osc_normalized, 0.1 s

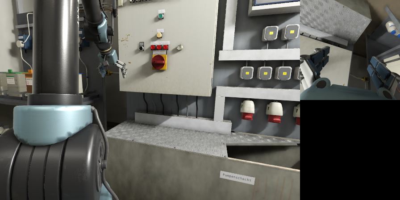R 510 720 930, 35 50 -79, -82 58 0, 120. Camera 291 -285 973, 40 90 -18, 91 -41 1

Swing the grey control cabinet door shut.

done
